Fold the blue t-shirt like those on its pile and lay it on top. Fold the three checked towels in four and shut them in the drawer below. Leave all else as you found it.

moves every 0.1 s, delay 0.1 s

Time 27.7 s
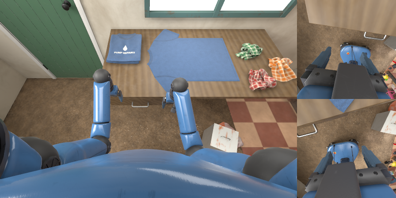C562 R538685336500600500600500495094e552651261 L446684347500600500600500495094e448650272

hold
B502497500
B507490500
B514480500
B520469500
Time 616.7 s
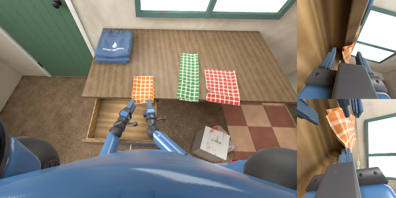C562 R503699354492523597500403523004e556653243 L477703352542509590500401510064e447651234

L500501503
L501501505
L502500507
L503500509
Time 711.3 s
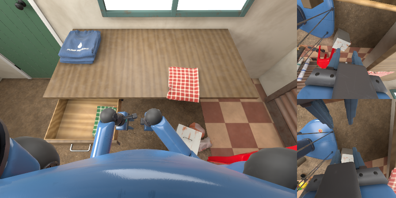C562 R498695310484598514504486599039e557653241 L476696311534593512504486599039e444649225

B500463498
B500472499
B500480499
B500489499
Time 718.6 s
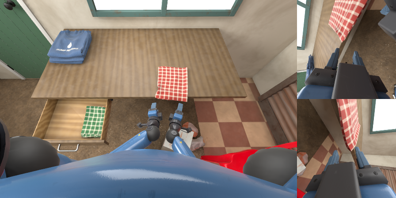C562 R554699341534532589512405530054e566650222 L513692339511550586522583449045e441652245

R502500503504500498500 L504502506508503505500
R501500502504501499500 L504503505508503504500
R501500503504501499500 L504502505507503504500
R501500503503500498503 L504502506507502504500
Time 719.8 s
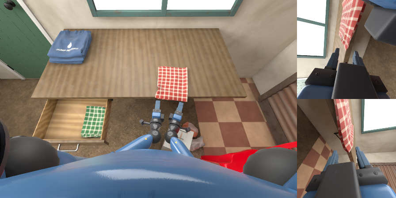C562 R555699344537516592506401515057e563651227 L518695346514524596501597476045e447653249

R500500502502501499500 L503502503505502503500
R500500501502500499500 L503501503504502502500
L501501502502501501500
R500500500
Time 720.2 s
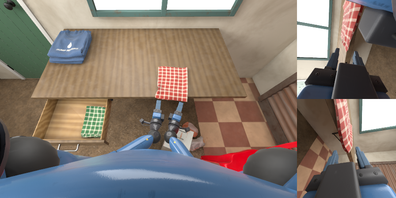C562 R555700344537512592505401512057e563651228 L519696347516518597497598482045e449653250

hold
hold
R502501504 L502500503
R503501508 L504500506
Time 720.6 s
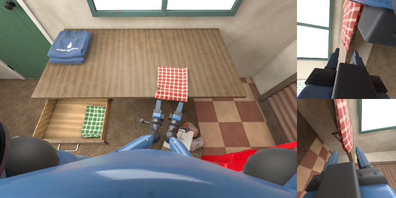C562 R556700345537512592505401512057e563651229 L519696348516518597497598483045e449653250

R504502510 L505501508
R504502512 L506501509
R504502514 L506501511
R504502514 L505502511
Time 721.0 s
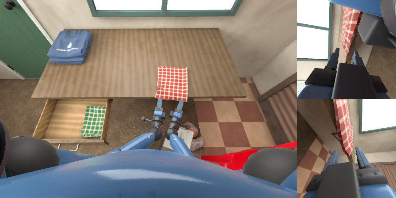C562 R557701350537512592505401512057e560652233 L521696352516518597497598483045e453653253

R504501514 L504501511
R504501514 L503501511500500500497
R504500514 L502500511500500500497
R504500513 L501501509
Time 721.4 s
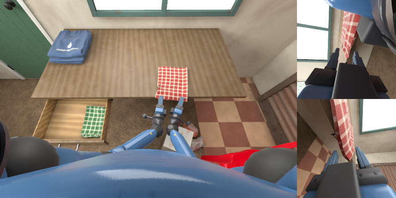C562 R559701357537512592505401512057e558653237 L523697357516518597497598483045e456652256

R503500511 L501501508
R502500510 L501500508
R502500508 L501500506
R501500506 L500500504
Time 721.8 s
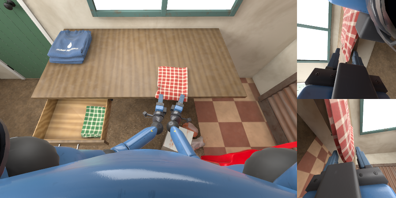C562 R560701361537512592504401512057e556653241 L523697360516518597497598483042e458652258

R501500503 L500500502
L500500501
hold
hold
R499499499500500500497
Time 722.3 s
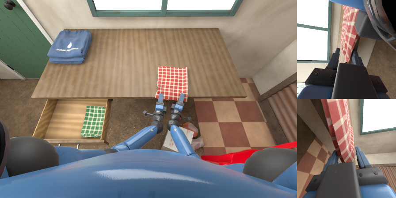C562 R561701362537513592505401512057e556653242 L523697361516518597497598483042e459652258

R499498499500500500494
R500497499
R500497498500500500491
R499497497
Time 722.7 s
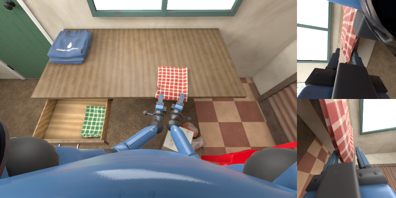C562 R561701361537513592505401512048e556653241 L523697361516518597497598483042e459652258

R498497496501500500495
R498496495
R498493494501500500493
R497492493
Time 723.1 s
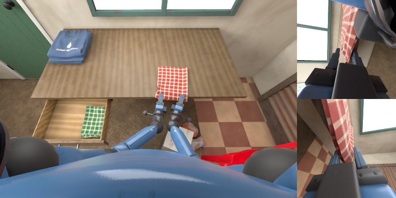C562 R560701359538514592505401513040e556653238 L523698360516518597497598482042e458652257

R497489492502500500490
R497488491502500500500
R497484491503500500490
R496484490503500500488
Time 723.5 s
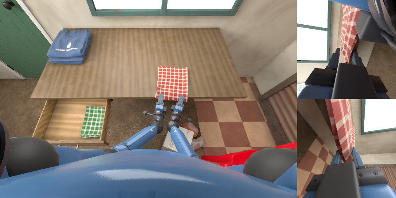C562 R560702358538516591505401515031e556652237 L523698359516518597497598482041e457652255

R496481490504500500490
R496481490505500500490
R496481490505500500490
R496482490
hold
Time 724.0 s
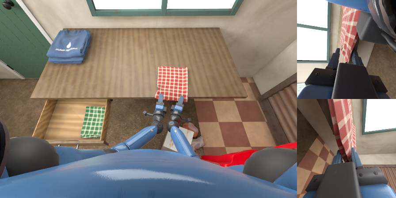C562 R560703358538516591505401516030e556652237 L523698359516518597497598482042e458652255

R496483489
R496484489
hold
hold
R496487489505500500528
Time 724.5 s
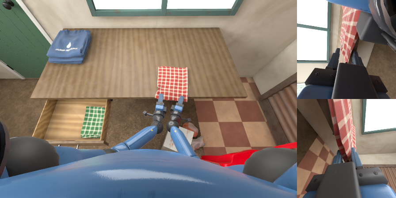C562 R560703358538516591505401515030e556652237 L523698359516518597497598482042e458652255

R496489489
R496491489
R496494489
R499502494
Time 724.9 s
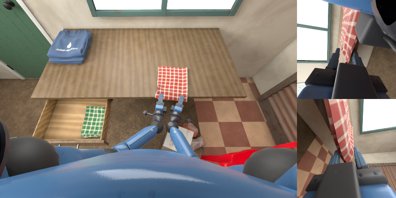C562 R559701358538512592505401511058e557653239 L524697361516518597497598483042e459652259

R501504500
L501501502500500500500
hold
hold
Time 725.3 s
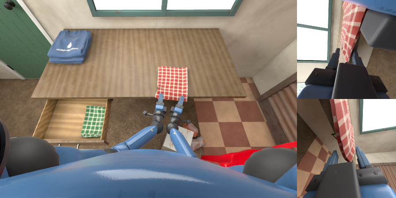C562 R559702357538512592505401511058e557653238 L523698360516518597497598483042e458652257

hold
hold
R500500500
L500500501
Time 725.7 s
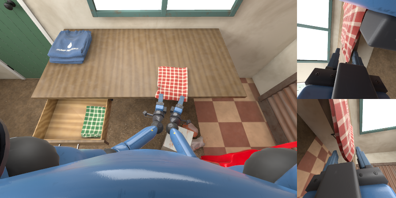C562 R559702358538512592505401511058e557653239 L524697361516517597497598483042e459652258

R501500503
R502498505500500500497
R501498505
R501498503
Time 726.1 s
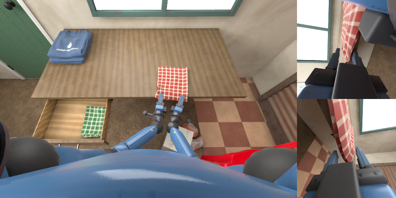C562 R560702359538512592505401511058e557653240 L523697361516517597497598483042e459652258

R501497501500500500493
R500496500500500500492
R500496500
R500496499500500500495
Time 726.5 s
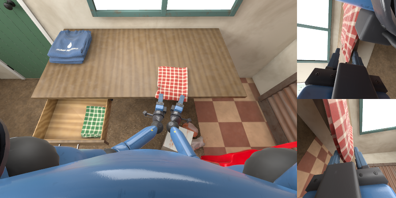C562 R560700360538512592505401511047e557653239 L523697361516517597497598483042e459652258

R500497498
R499497498500500500495
R499497498
R499498498500500500494
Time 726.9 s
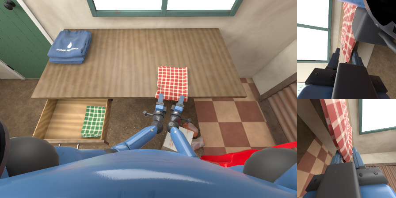C562 R560699359538512592505401511037e557653238 L523697361516517597497598483042e459652258

R499498498
R499497498
hold
hold
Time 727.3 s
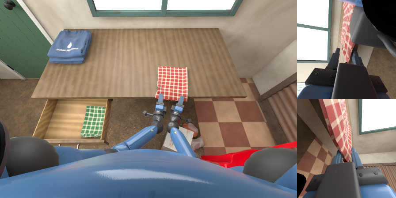C562 R560698358538512592505401511031e558652237 L523697361516517597497598483042e459652258

R500499500500500500493
hold
R500499500500500500492
R500500500
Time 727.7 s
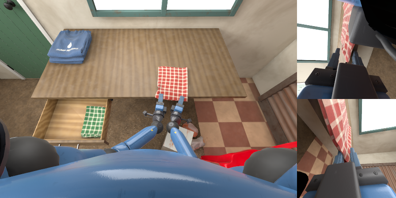C562 R560698358538512592505401511016e558652237 L523697361516517597497598483042e459652258

hold
R500500501
R500500501500500500493
hold
R500500500500500500495
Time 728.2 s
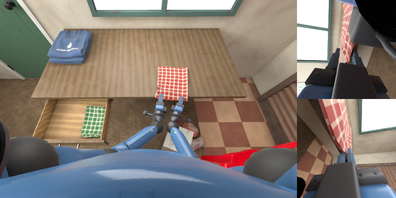C562 R560698358538512592505401511008e558653237 L523697361516517597497598483042e459652258

R500501500
hold
hold
hold
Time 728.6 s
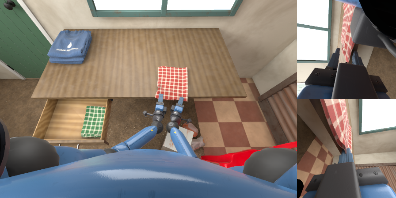C562 R560699358538512592505401511003e557653238 L523697361516517597497598483042e459652258

R501500498
R501500497
R502500495
R502499494
R502500494
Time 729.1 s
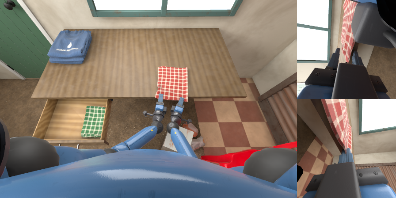C562 R560699357538512592505401511003e558652236 L523697361516517597497598483042e459652258

R502500495
R502500495
R502500496
hold
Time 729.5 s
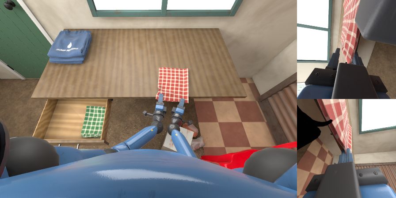C562 R561699354538512592505401511003e559652234 L523697361516517597497598483042e459652258

R500499499
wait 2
L500499499500500500492
L500499498500500500483
L500500498
